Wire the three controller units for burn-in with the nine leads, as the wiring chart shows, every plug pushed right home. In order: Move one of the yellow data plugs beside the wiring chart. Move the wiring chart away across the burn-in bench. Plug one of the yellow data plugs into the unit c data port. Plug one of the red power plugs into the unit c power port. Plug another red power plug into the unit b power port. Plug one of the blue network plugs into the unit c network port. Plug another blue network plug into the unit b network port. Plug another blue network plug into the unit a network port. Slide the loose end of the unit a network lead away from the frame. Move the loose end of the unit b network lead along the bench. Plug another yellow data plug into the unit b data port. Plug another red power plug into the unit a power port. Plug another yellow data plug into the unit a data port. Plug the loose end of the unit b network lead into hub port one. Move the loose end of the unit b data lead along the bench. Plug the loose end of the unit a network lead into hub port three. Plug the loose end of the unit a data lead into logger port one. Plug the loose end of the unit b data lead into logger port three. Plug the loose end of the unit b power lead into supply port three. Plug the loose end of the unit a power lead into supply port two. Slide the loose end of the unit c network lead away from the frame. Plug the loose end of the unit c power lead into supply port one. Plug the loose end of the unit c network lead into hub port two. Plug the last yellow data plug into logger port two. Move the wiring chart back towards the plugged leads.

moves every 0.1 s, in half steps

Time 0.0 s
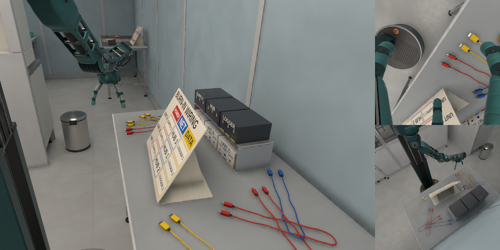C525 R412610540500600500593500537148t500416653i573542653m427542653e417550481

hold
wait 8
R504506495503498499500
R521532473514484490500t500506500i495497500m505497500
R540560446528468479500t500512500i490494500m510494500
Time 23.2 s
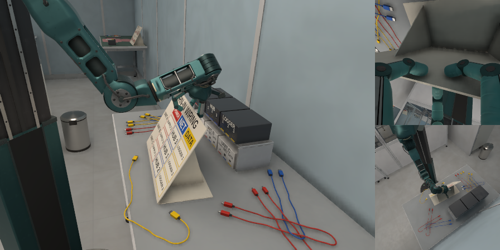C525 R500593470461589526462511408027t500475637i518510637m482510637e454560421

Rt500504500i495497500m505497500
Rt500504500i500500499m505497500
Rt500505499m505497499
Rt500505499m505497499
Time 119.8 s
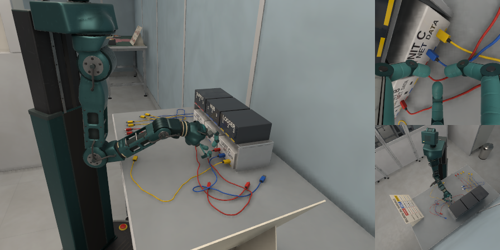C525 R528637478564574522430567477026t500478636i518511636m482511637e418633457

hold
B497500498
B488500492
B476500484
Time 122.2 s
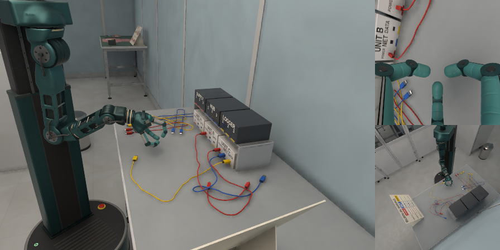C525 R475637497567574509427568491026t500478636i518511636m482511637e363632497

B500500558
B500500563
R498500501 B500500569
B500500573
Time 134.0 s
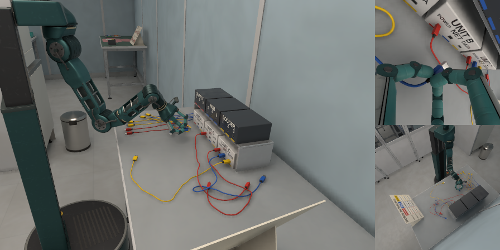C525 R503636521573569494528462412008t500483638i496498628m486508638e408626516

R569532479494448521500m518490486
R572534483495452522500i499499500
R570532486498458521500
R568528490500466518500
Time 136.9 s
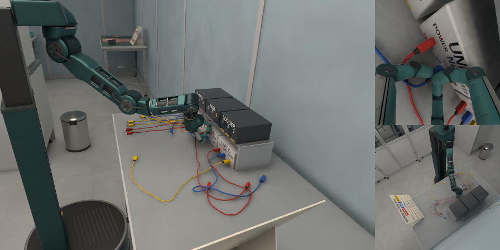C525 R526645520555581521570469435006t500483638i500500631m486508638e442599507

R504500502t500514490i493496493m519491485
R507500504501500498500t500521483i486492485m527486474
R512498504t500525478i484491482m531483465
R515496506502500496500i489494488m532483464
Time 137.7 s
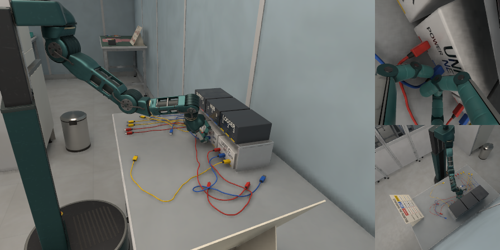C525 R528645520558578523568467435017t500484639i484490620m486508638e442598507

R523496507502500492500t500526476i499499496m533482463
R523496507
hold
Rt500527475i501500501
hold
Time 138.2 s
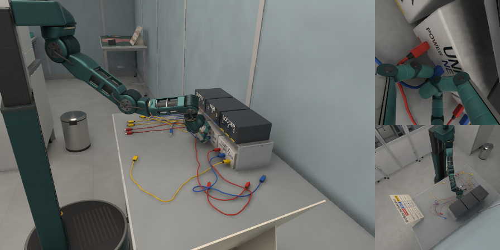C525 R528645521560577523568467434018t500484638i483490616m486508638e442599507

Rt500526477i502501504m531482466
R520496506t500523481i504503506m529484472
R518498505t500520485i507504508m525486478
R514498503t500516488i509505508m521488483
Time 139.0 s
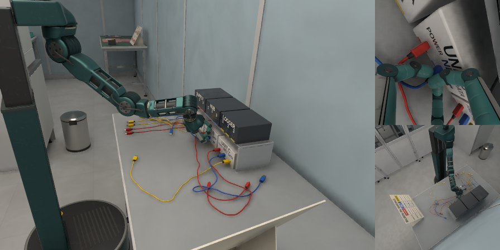C525 R528645520562575523567465434009t500483639i495497629m486508639e440601507

R490502497t500505497i505503504m506497496
R485502494t500502499i500500499m502499498
R480500494t500499499i497498497m500500499
R477498493t500498499i497498497m499501499
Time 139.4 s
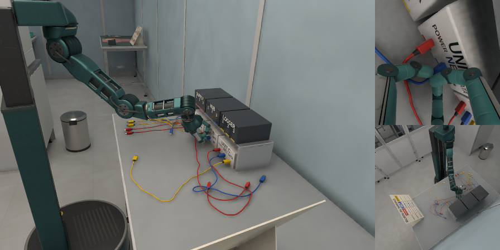C525 R525645520561576523567466435008t500483638i496498629m487508638e438604507

R479494494t500497500i499500499m498501500
R483490494t500494499i513508504m494503499
R485488494t500494499i521512507m494504499
R488492496t500497499i520512507m496502499
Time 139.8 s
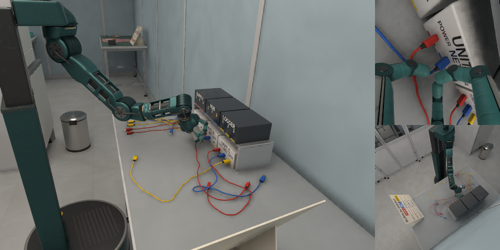C525 R522643518561576523567466434019t500477637i508505633m481511637e435606507

Rt500501499m499500499
Rt500502499i507504502
Ri503502501
hold
hold
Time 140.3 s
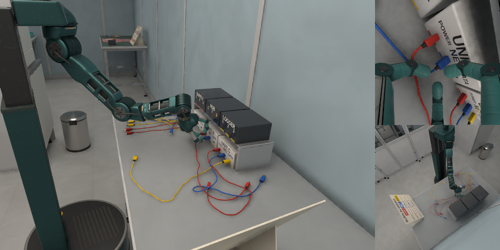C525 R521643518561576523567466434026t500479636i518510636m481511637e435607507

hold
R502498501
hold
hold
hold
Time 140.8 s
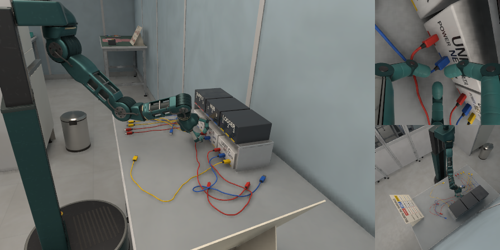C525 R522643518561576523567466434026t500479636i518510636m481511637e435607507

R468474510504500488500
R435452523508498480500
R417454552514498469500
R420466582518498460500
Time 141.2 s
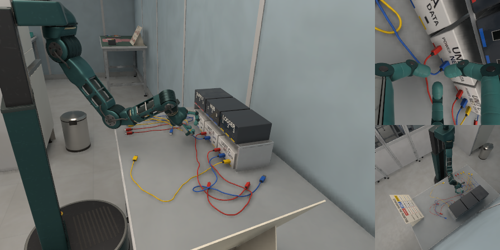C525 R509634526573563528562459432026t500479636i518510636m481511637e423617509

R422474604518500460500
R428474609517500466500
R435474610515500472500
R441474611513502480500
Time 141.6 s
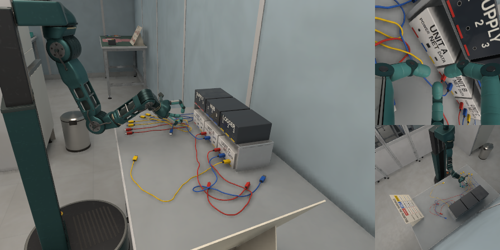C525 R495628548585541533551454427026t500479636i518510636m481511637e401629518

R448472615511504488500
R457470619506504496500
R471468622501506507500
R489464622498508517500
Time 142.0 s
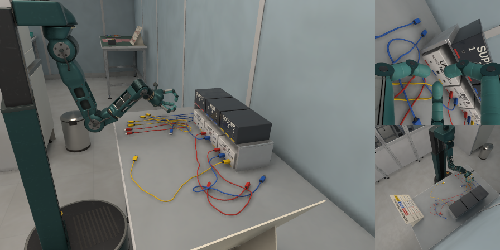C525 R487622573586541530548456424026t500479636i518510636m481511637e394630525

R516462618493512530500
R540464610487514543500
R564466591483514552500
R573470569483514552500
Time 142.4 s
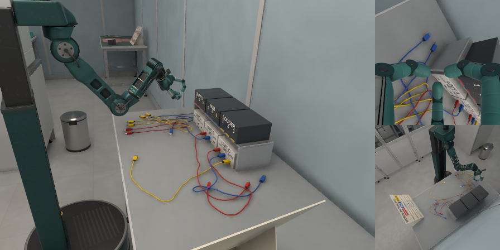C525 R497616594572568517552464422026t500479636i518510636m481511637e418617544

R551478537489510535500
R519488512
hold
hold
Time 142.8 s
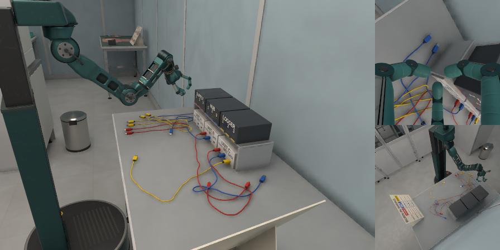C525 R500614597565575512553467422026t500479636i518510636m481511637e428606551

hold
hold
R503502499
R501502498
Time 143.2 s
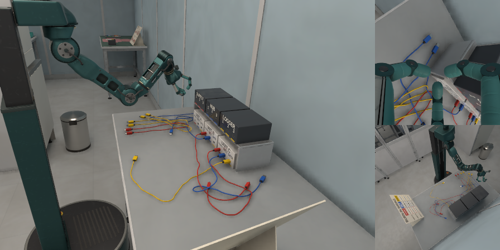C525 R501614597565575512553467422026t500479636i518510636m481511637e428606550

hold
R500500500
hold
hold
R500504500
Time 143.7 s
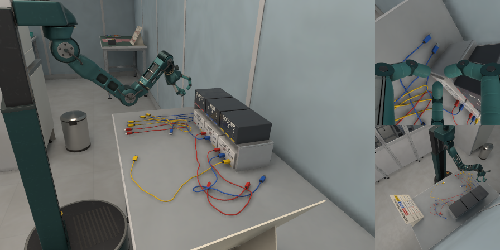C525 R501614597565575512553467422026t500479636i518510636m481511637e428606550

R500516500e502514501
R500532500e502530501
R500538500e504538502
R500530500e504532502
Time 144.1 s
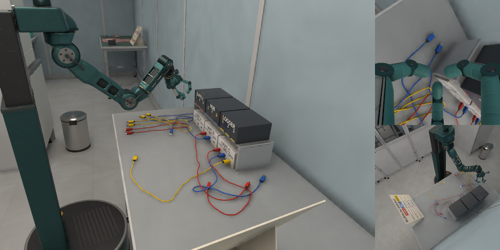C525 R501621597565575512553467422026t500479636i518510636m481511637e428612550

R500516500
hold
hold
R498502499499500502500
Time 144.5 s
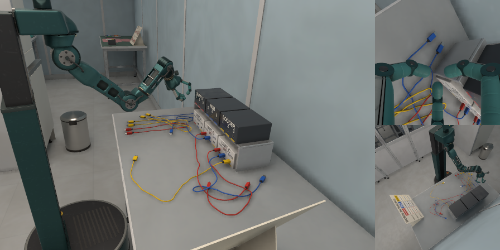C525 R501622597565575512553467422026t500479636i518510636m481511637e428614550

hold
R500502504499500502500
R490522537490494511500
R482544574478490520500
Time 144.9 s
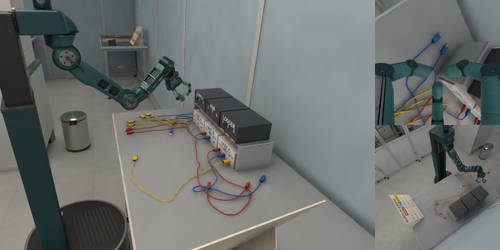C525 R499625601560579510557466425026t500479636i518510636m481511637e429612552

R510562568
R552570538500500500500
R586568503514506489500
R599558487520506483500
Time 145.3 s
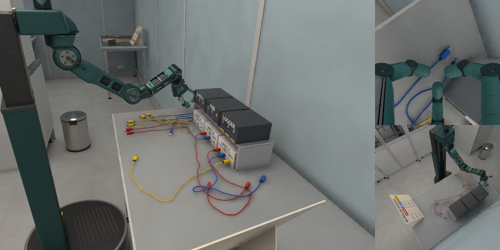C525 R511639609560579510556466424026t500479636i518510636m481511637e432606557

R571536485514504485500
R530514493
hold
hold
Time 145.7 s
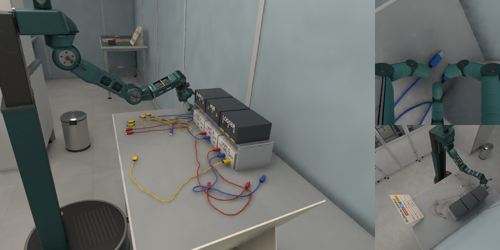C525 R517642608564576512554467423026t500479636i518510636m481511637e434606554

hold
hold
R501500498
hold
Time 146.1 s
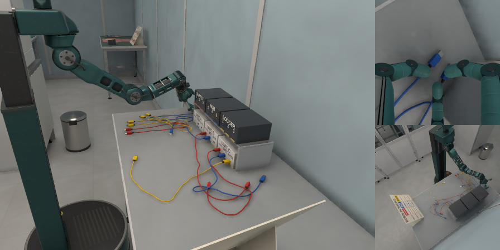C525 R517642607564576513554467422026t500479636i518510636m481511637e434606554

R498498499
hold
hold
hold
R512518504
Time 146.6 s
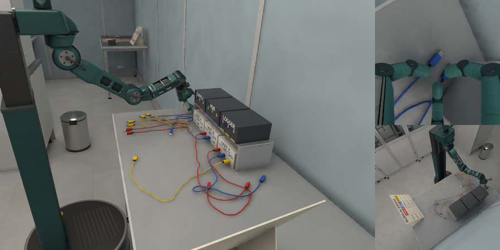C525 R517641607564576513554467422026t500479636i518510636m481511637e434606554

R522532509
R526534511502502501500
R524526510
R520520506
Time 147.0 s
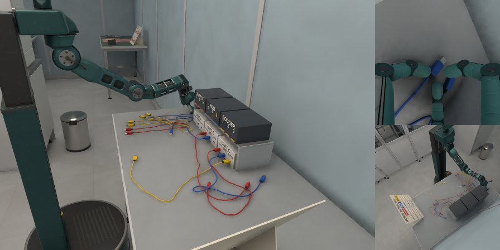C525 R522648609564576512553468422026t500479636i518510636m481511637e437601555

R516512504
R508508502
hold
R500504500
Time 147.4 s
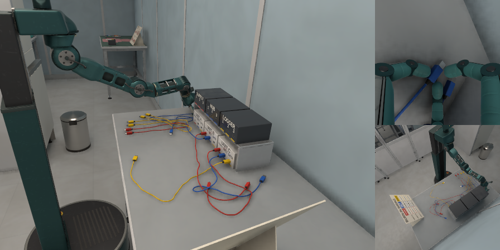C525 R524649610564576512553468422025t500479636i518510636m482511636e439597556

Rt500503500i498499500m502499500
Rt500505500i496498500m504498500
hold
Rt500504500i496498500m504498500
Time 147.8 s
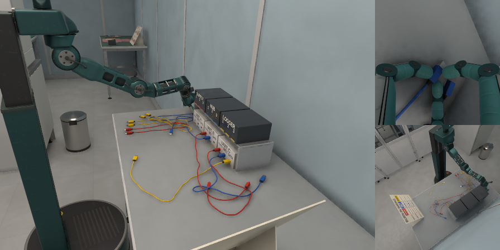C525 R524649609564576512553468422018t500483637i515509636m484509636e439597556

Rt500504500i496498500m504498500
Rt500499500i496498501m499500500
Ri496498500
Ri496498500
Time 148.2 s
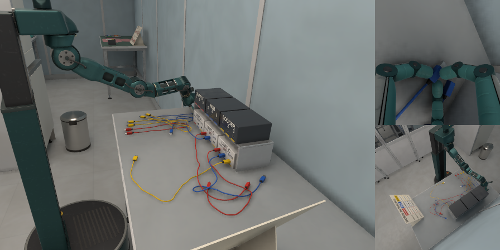C525 R524649610564576512553468422015t500482637i511506637m484509636e439597556

Ri495497500
hold
Ri496497500
Rt500503499i498499498m502499499
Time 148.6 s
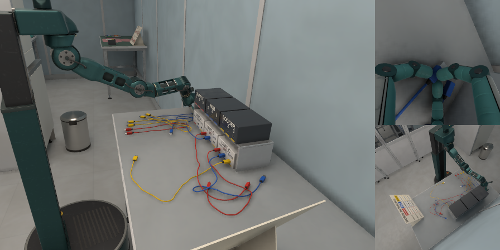C525 R524649610564576512553468422012t500482637i506504637m484509636e439597556

Rt500506497i495497495m506496496
Rt500504498i497498497m505497498
Rt500504498i497498498m505497498
Rm506497497
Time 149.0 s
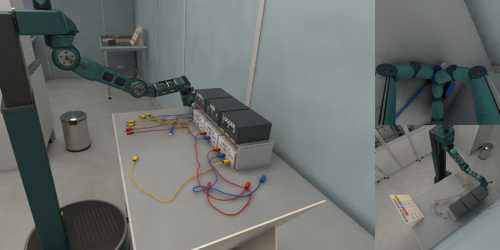C525 R524649609564576512553468422008t500484637i503502634m485509636e439597556

Rt500505497i498499499m507496496
Rt500506496
Ri497498498m508495495
R499498502
R493478501t500507495i496498498m509494494
R485456499499498497500t500508495m510494493
